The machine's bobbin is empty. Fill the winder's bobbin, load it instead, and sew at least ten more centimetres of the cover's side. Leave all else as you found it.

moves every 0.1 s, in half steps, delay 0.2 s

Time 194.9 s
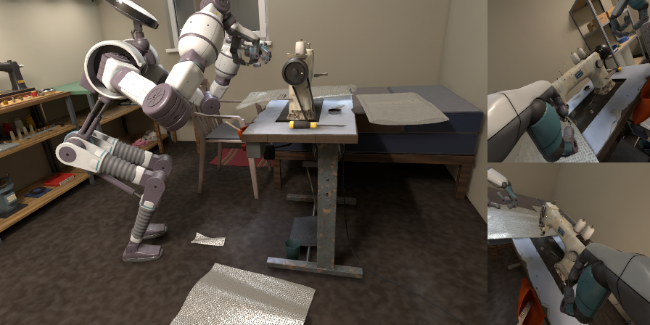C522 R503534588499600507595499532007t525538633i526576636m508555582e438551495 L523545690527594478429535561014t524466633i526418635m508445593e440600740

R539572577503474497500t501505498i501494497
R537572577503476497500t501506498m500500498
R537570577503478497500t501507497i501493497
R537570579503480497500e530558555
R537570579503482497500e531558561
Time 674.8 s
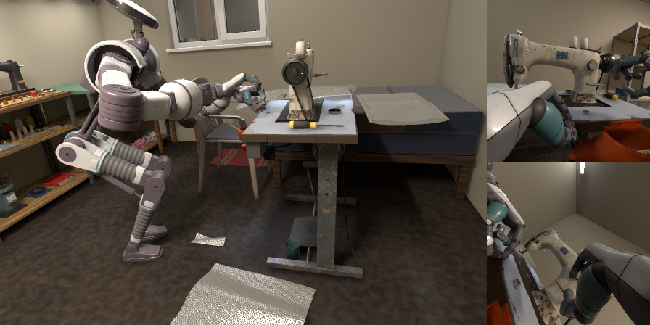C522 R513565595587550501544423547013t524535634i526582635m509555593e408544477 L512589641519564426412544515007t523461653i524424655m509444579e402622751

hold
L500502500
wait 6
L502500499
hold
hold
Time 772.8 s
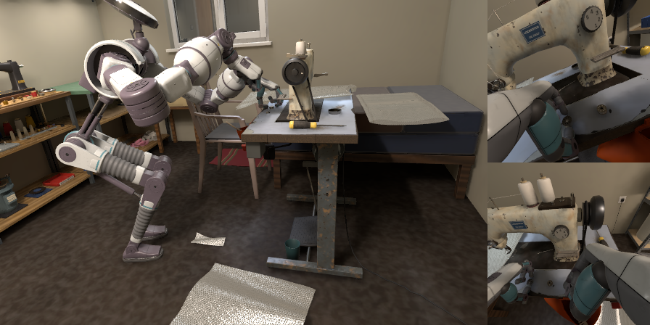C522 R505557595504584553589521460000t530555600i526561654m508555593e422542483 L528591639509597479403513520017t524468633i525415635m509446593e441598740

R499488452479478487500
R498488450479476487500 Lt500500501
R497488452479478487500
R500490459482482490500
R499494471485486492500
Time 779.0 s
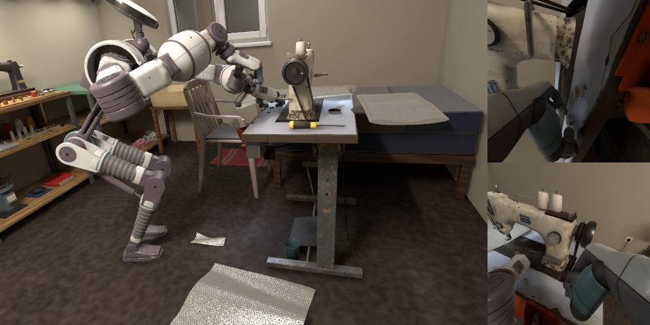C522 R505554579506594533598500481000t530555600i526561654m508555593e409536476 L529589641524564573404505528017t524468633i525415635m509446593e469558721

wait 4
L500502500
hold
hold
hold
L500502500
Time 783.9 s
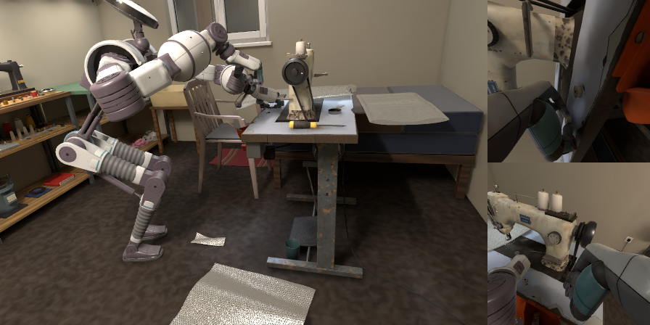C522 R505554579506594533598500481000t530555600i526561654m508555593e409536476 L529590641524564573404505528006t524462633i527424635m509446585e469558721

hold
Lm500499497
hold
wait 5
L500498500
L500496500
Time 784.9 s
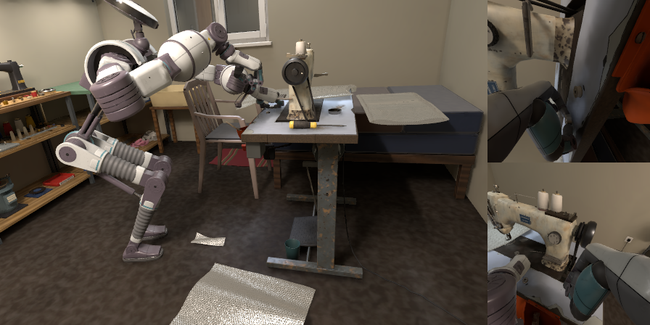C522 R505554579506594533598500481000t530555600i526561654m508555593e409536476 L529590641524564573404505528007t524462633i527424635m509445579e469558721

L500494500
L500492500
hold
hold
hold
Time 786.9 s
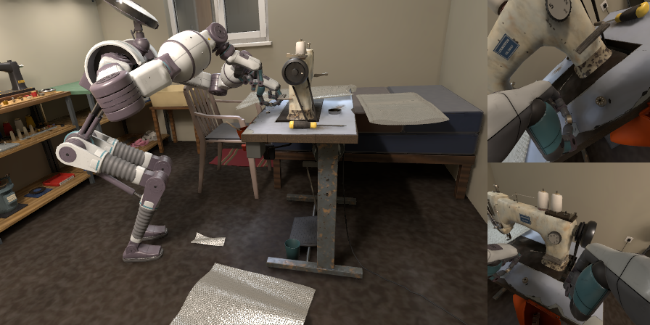C522 R505554579506594533598500481000t530555600i526561654m508555593e408535476 L528588640507599512403504524007t524462633i527424635m509445579e456575740

L499504504467500509500t503491497i501508497m500499499
L499504504467500509500
L501502504465500508500
L501504502465500508500
L501506504467500509500e466532521
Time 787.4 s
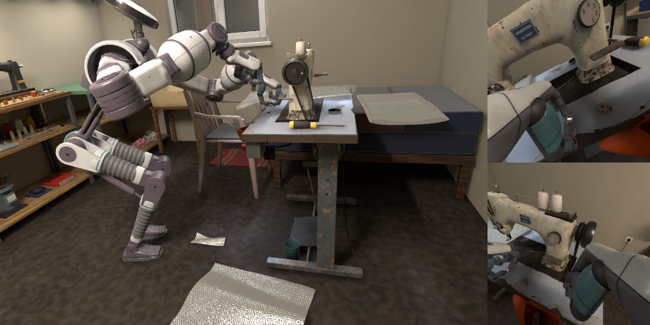C522 R505554579506594533598500481000t530555600i526561654m508555593e408535476 L527589640499599483403503523007t525462633i527424635m509444578e448584745

L500506502467498509500
L500506502467498509500
L499506504467500511500
L499506504467500511500
L500506502467500509500
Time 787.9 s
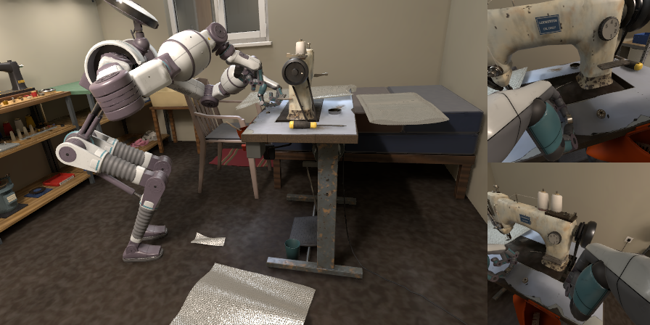C522 R505554579506594533598500481000t530555600i526561654m508555593e408535476 L527590639491589456402501522007t525462633i527424635m509444578e439593749

L500508500470500507500
L500504500478500505500
hold
L500500500
hold
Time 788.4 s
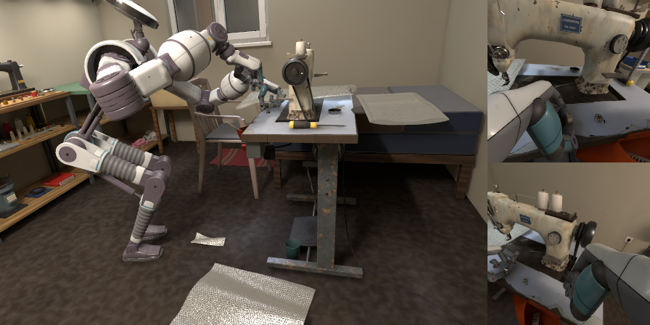C522 R505554579506594533598500481000t530555600i526561654m508555593e408535476 L527590639486577438402500522007t525462633i527424635m509444578e433600750

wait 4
L500502500
hold
hold
hold
L500502500t500492497i501509496
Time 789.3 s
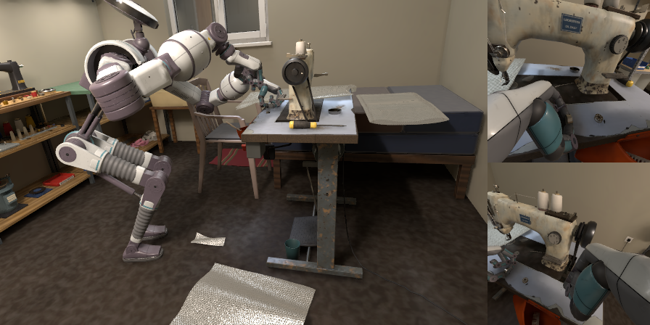C522 R505554579506594533598500481000t530555600i526561654m508555593e408535476 L527591639486578438402500522007t525462633i527424635m509444578e433600750

hold
hold
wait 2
L500502500
hold
hold
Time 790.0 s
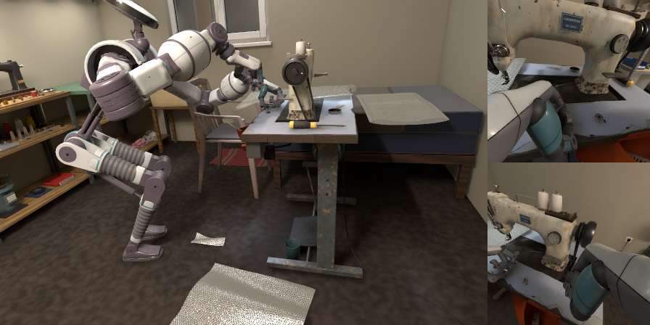C522 R505554579506594533598500481000t530555600i526561654m508555593e408535476 L527591639486578438402500522007t525462633i526424635m509444578e433600750

hold
hold
L500502500
hold
hold
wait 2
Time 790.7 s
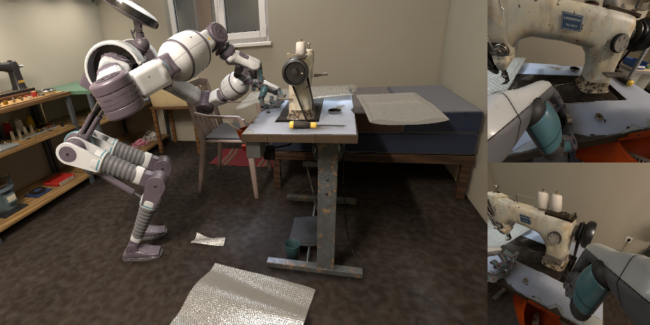C522 R505554579506594533598500481000t530555600i526561654m508555593e408535476 L527592639486578438402500522007t525462633i526424635m509444578e433601750

hold
L500502500
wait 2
Rt500500503i500503501
Rt499498521i498520504
Rt496477546i497537505
Rt493444548i497557499
Rt494440528
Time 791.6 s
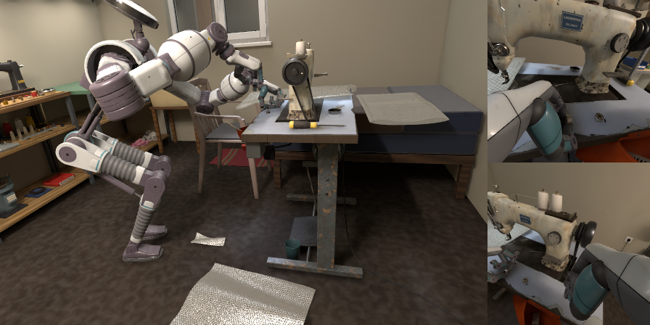C522 R505554579506594533598500481000t528551625i524579658m508555593e408535476 L527592639486578438402500522007t525462633i526424635m509444578e433601750

Rt496458505i499531494
Rt499481497
hold
hold
Rt499500500i500499500
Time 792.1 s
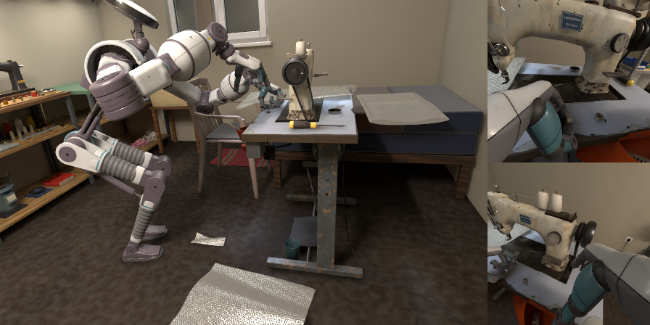C522 R505554579506594533598500481084t522488652i522629653m508555593e408535476 L527592639486578438402500522007t525462633i526424635m509444578e433601750

Rt500504501i500496501
Rt500508501i500494501
Rt500510501i500494500
Rt499510500i499495499
Rt499510500i499493499
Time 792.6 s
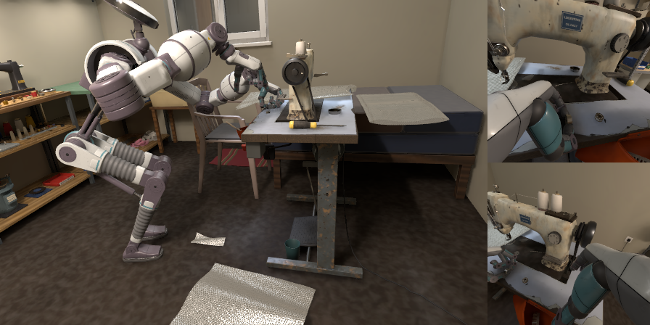C522 R505554579506594533598500481071t522495653i522619656m508555593e408535476 L527592639486578438402500522007t525462633i526424635m509444578e433601750

Rt500510500i500492499
Rt500510500i500491500
Rt500511500i500490500
Rt500510500i500490500
Rt500509500i500489500
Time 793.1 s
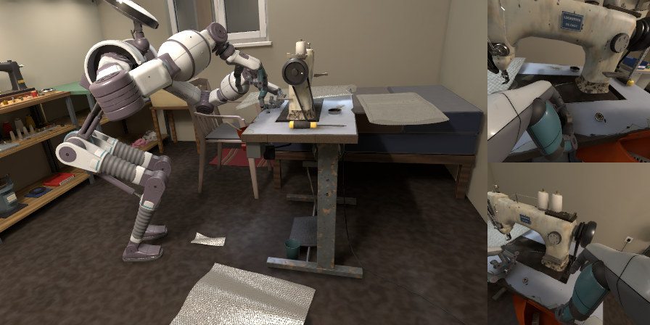C522 R505554579506594533598500481048t521511653i521605655m508555593e408535476 L527592639486578438402500522007t525462633i526424635m509444578e433601750

Rt500509500i500489500
Rt500509500i501489500
Rt500509500i501490500
Rt500509500i501495500
Rt500503500i500496500
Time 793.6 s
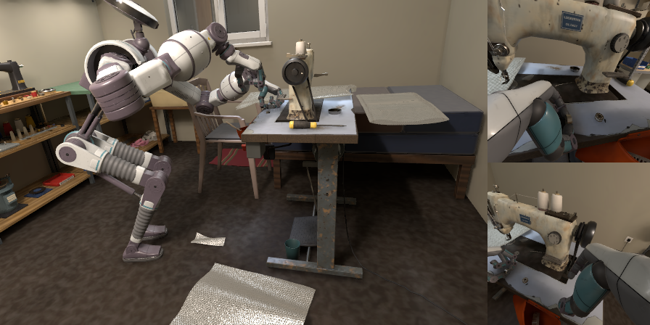C522 R505554579506594533598500481025t521526653i522588655m508554593e408535476 L527592639486578438402500522007t525462633i526424635m509444578e433601750

Rt500503500i500498500
Rt501503499i501495499m500500499
Rt500501500i500499500m500500501
Rt500501500m500500501
hold
hold
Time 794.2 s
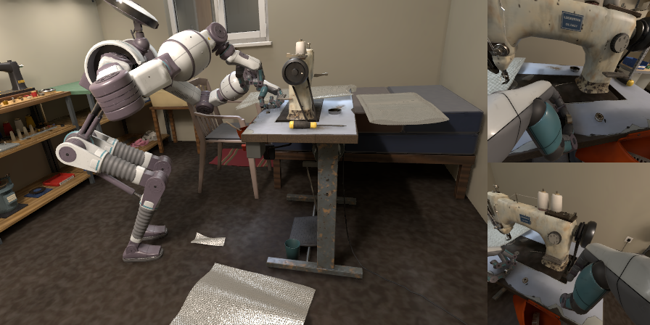C522 R505554579506594533598500481017t521532653i523584655m508554593e408535476 L527592639486578438402500522007t525462633i526424635m509444578e433601750

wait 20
R502508517500498498500
R504518536502494499500
R507530557504490499500
R510534568504488499500
R510538577506488499500e553530529
R510538577506488499500e551530529
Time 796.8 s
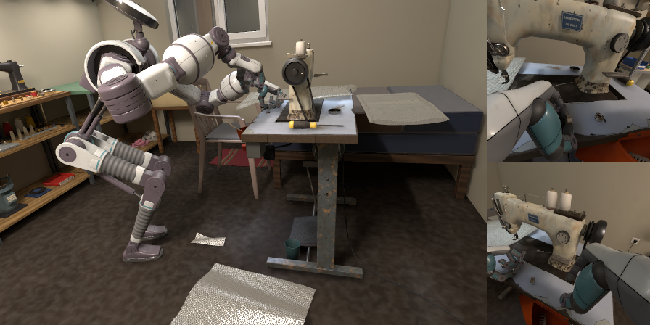C522 R506560591505593536599500488017t521532653i523584655m508554593e415540479 L527592639486578439402500522007t525462633i526424635m509444578e433601750

R510538577506488499500e550532531
R511538575506488499500e549536534
R515540574506490499500e549538536 Lt500493498i502510495
R523542569504492499500e548538538
R532548563502494499500
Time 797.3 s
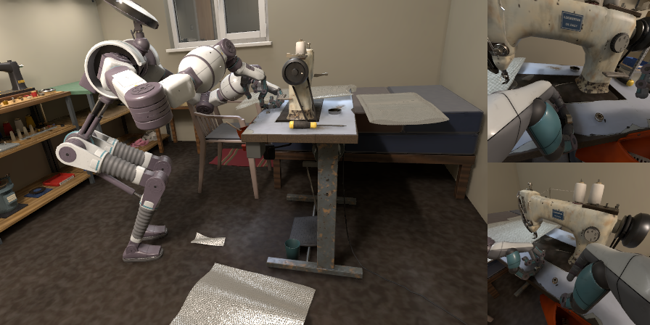C522 R509568608501591541600500497017t521532653i523584655m508554593e428548488 L527592639486578439402500522007t525462633i526424635m509444578e433601750

R540550557502496499500
R545552552
R547550546
R542542539
R532532528
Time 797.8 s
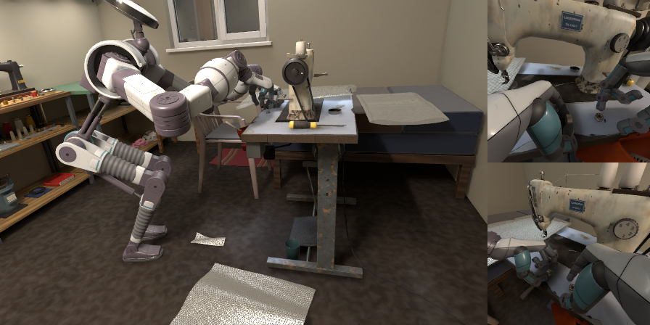C522 R520582624500591542600500500017t521532653i523584655m508554593e440558499 L527592639486578439402500522007t525462633i527424635m509444578e433601750

R517516516
R507506506
hold
hold
hold
R497502503
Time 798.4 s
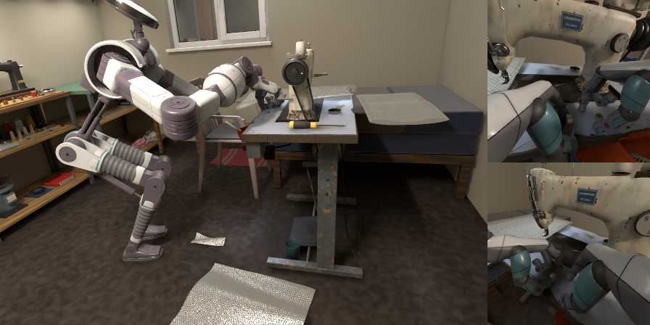C522 R524585626500591542600500500017t521532653i523584655m508554593e444562503 L527592639486578439402500522007t525462633i527424635m509444578e433601750

R496504507
R497504512
R497502512
R497504512e507496506
R495504511
R497502512
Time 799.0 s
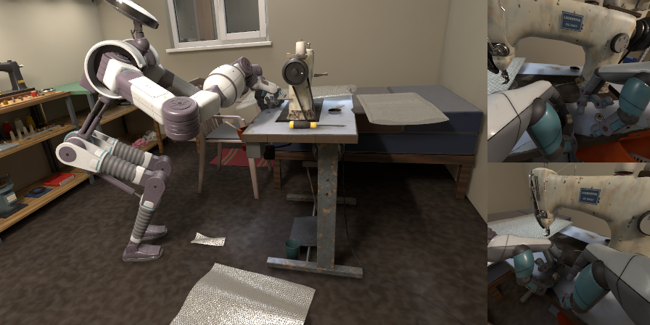C522 R523585629501591542600499500017t521532653i523584655m508554593e445562504 L527592639486578438402500522007t525462633i527424635m509444578e433601750

R497502512
R498504510
R496504509
hold
hold
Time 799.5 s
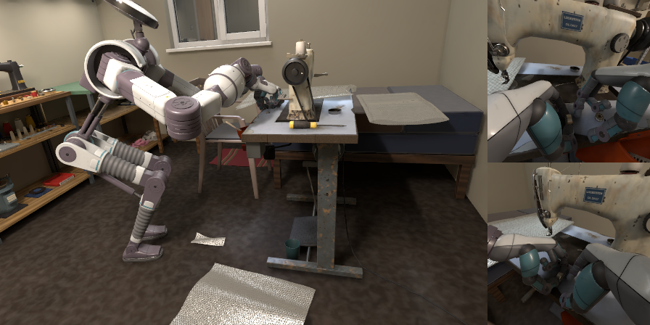C522 R522586631501591542600500500017t521532653i523584655m508554593e446563506 L527592639486578438402500522007t525462633i527424635m509444578e433601750

hold
R502500500
R501500502
hold
hold
hold
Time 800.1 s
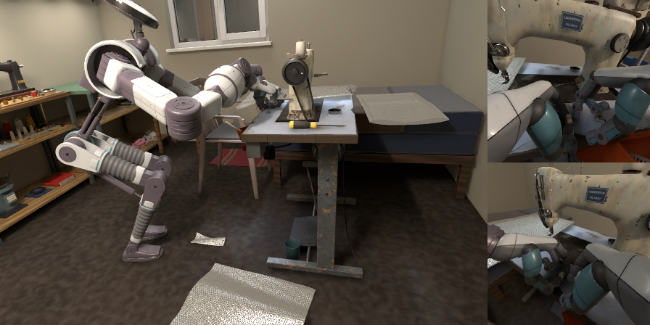C522 R522586632501591542600499500017t521532653i523584655m508554593e446563506 L527592639486578439402500522007t525462633i527424635m509444578e433601750

hold
R501502502
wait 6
R500500502
hold
R501500502 Lt499492497i501509496
hold
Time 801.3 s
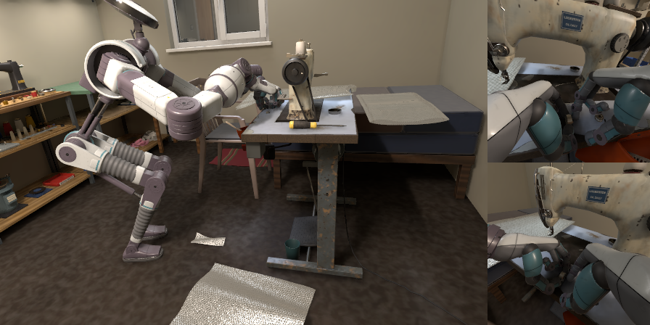C522 R522586633501591542600499500017t521532653i523584655m508554593e447563507 L527592639486578438402500522007t525462633i527424635m509444578e433601750

hold
hold
R500500502
hold
hold
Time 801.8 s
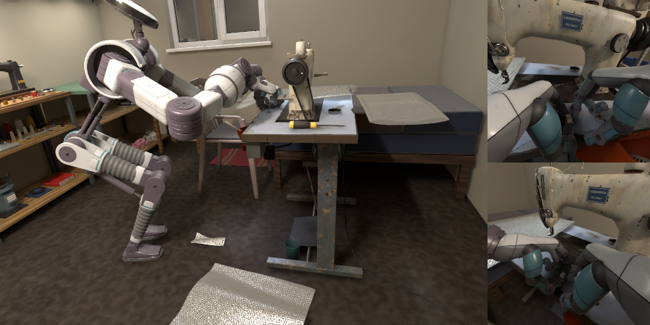C522 R522586633501591542600499500017t521532653i523584655m508554593e447563507 L527591639486578438402500522007t524462633i527424635m509444578e433601750

hold
hold
R501500502
L500502500
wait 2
R500502498
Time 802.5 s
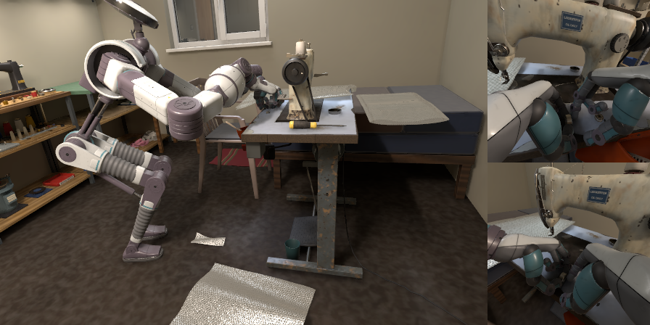C522 R522586633501591542600500500017t521532653i523584655m508554593e447563507 L527591639486578438402500522007t524462633i527424635m509444578e433601750

R501502496
hold
R500500498
hold
hold
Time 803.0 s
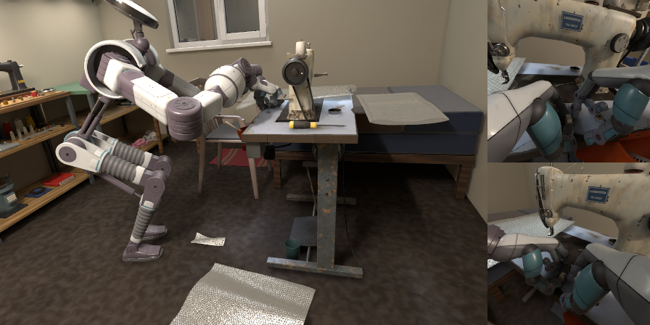C522 R522586633501591542600499500017t521532653i523584655m508554593e447563507 L527591639486578438402500522007t524462633i526424635m509444578e433601750

R504500499
R509500498
R511500498
R511500498
R511500498
R509500498
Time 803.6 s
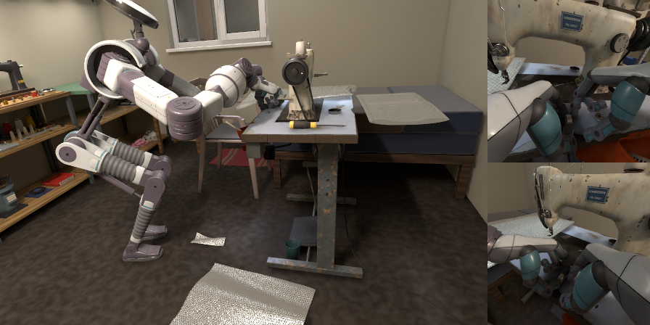C522 R524586632500591542600500500017t521532653i523584655m508554593e447563507 L527591639486578439402500522007t524462633i527424635m509444578e433601750

R506500499
hold
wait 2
R500502502
R501502504
hold
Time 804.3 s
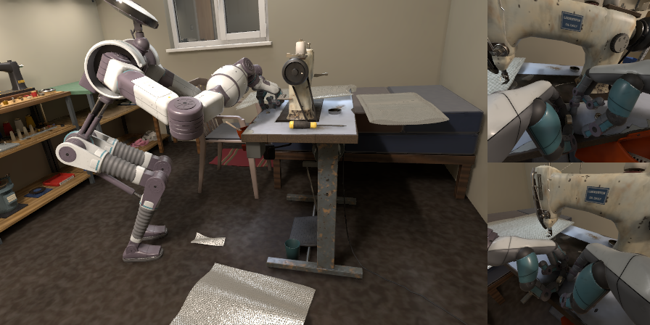C522 R525586632501591542600499500017t521532653i523584655m508554593e447563508 L527591639486578439402500522007t524462633i527424635m509444578e433601750

R503500505
hold
R501500504
hold
hold
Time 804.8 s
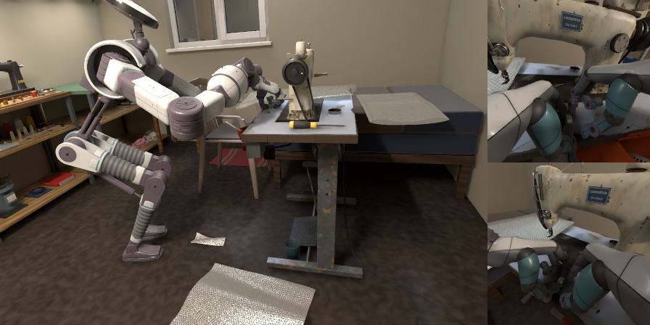C522 R525586633501591542600500500017t521532653i523584655m508554593e448564508 L527591639486578438402500522007t524462633i527424635m509444578e433601750

hold
hold
R500502502
hold
hold
R500500502
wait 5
R498500501
hold
R498502501
hold
Ri500499499
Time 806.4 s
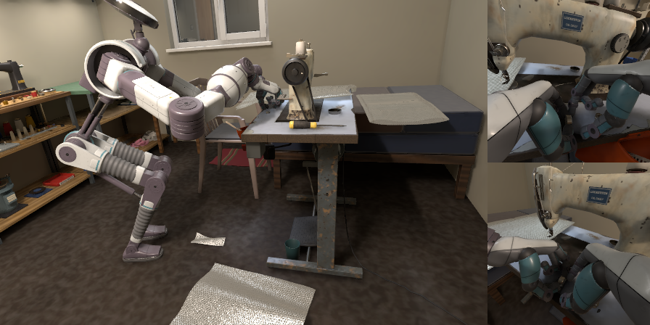C522 R525586633501591542600499499018t521532653i522585655m508554593e448564508 L527591639486578438402500522007t524462633i527424635m509444578e432601750

Lt501492497
hold
Ri500498500
R500500502
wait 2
R498500501i501497500
hold
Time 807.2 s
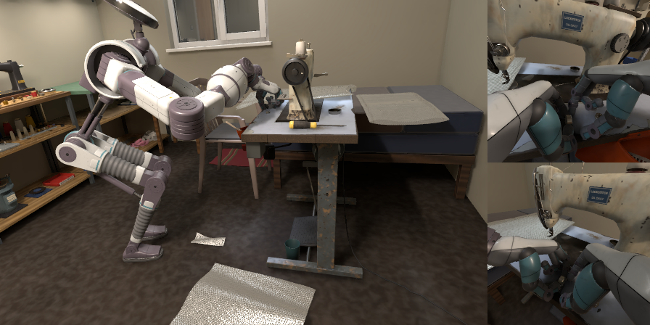C522 R525586633501591542600500499018t521532653i522586655m508554593e448564508 L527591639486578438402500522007t524462633i527424634m509444578e432601750

hold
Ri501496499
Ri500496499
hold
Ri500496500
hold
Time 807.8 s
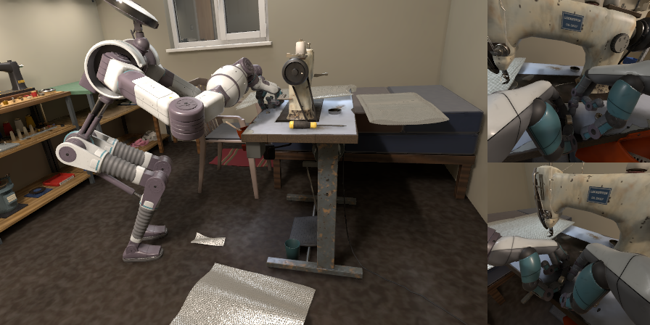C522 R524586633501591542600499499017t521532653i523584655m508554593e448564508 L527591639486578438402500522008t524462633i527425634m509444578e432601750

R498500501
hold
Ri500498499
R500502502
hold
hold
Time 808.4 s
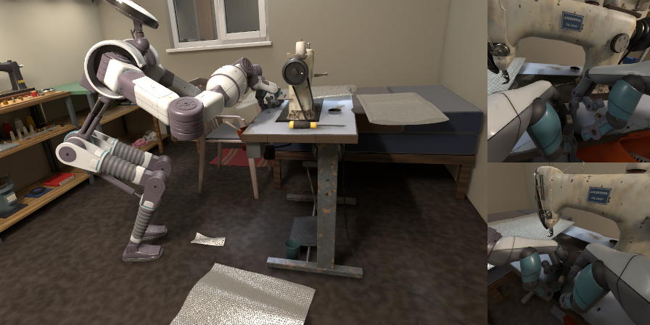C522 R524586633501591542600499499017t521532653i523583655m508554593e448564508 L527591639486578438402500522008t524462633i527425634m509444578e432601750

R498500501i500499500
hold
hold
hold
R498502501
Lt501491497i501507497
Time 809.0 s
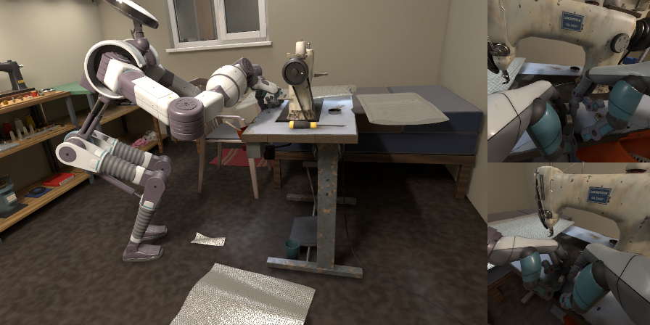C522 R524586633501591542600499499017t521532653i523584655m508554593e448564508 L527591639486578438402500522008t524462633i527425634m509444578e432601750

R497500503
hold
hold
Ri500498499
hold
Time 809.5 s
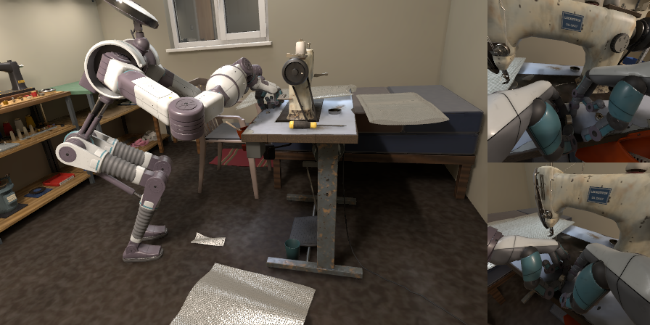C522 R524586634501591542600500499017t521532653i523585655m508554593e448564508 L527591639486578438402500522008t524462633i527425634m509444578e432601750

hold
R498500501
R498500500
hold
hold
Ri500498500
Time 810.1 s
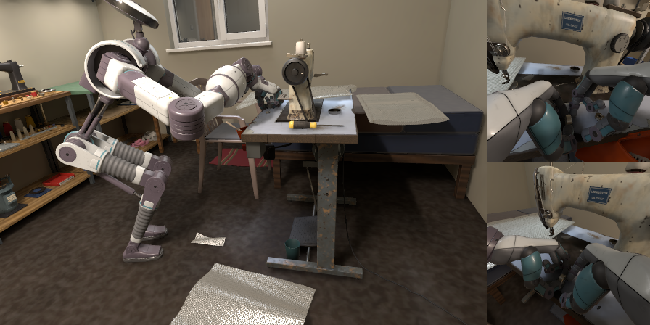C522 R523586633501591542600500499017t521532653i523585654m508554593e448564508 L527591639486578438402500522008t524462633i527425634m509444578e432601750

hold
hold
hold
R498502500i500497500
hold
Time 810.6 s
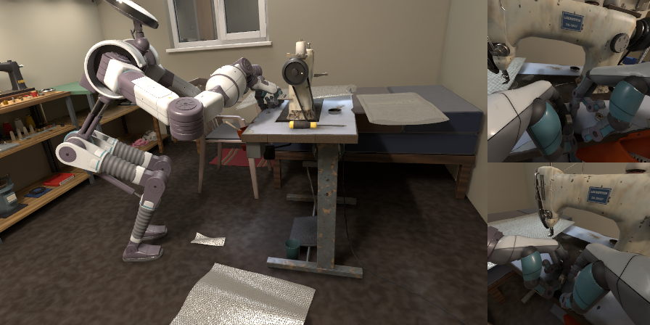C522 R523586633501591542600499499017t521532653i523585655m508554593e448564508 L527592639486578438402500522008t524462633i527425634m509444578e432601750

hold
hold
R498500500i500499500
hold
hold
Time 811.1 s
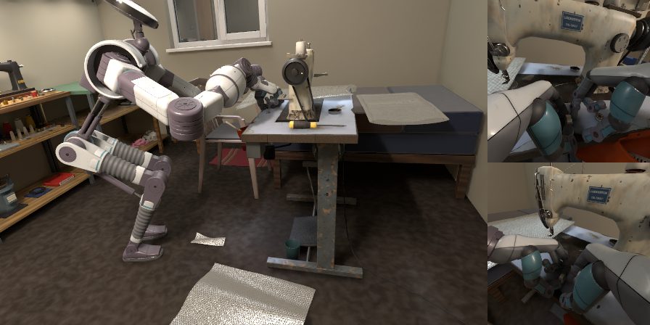C522 R523586633501591542600500500016t522532653i523583655m508554593e447564508 L527592639486578438402500522008t524462633i527424635m509444578e432601750

Ri500501500
hold
hold
R498500500
hold
hold
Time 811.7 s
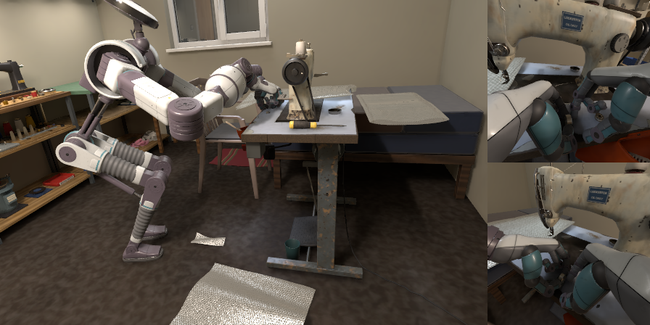C522 R523586633501591542600500500017t522532653i523584655m508554593e447564508 L527592639486578438402500522008t524462633i527424635m509444578e432601750

hold
Ri500501500
R499502498
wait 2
R500500500
hold
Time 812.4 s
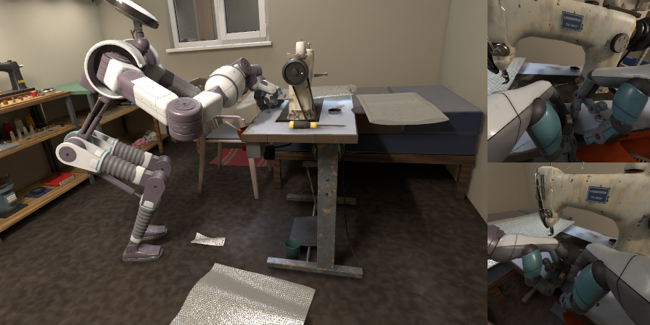C522 R522587633501591542600499500017t522532653i523584655m508554593e447564507 L527592639486578438402500522008t524462633i527424635m509444578e432601750

hold
R495494495
R492490492
R488486489
R488486489
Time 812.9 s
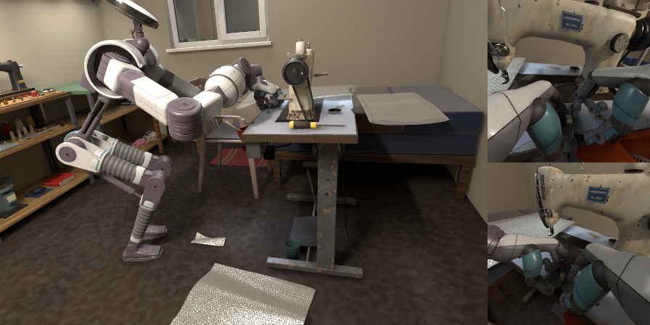C522 R522586632501591542600499500017t522532653i523584655m508554593e446563506 L527592639486578438402500522008t524462633i527424635m509444578e432601750

R488486489e493484486
R488486491
R488488489
R488488489
hold
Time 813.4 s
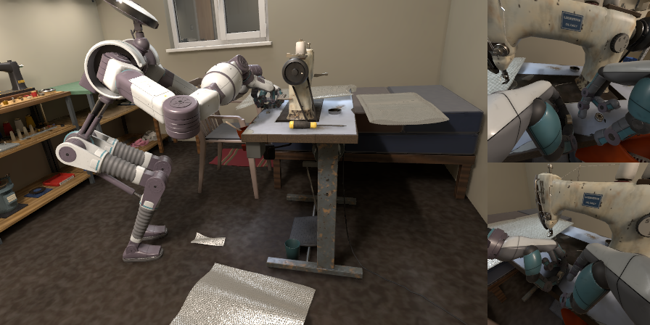C522 R518582630501591542600499500017t522532653i523584655m508554593e444561503 L527592639486578438402500522008t524462633i527424635m509444578e433601750

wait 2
R500500500
hold
L500500500
L500496500
L500492500
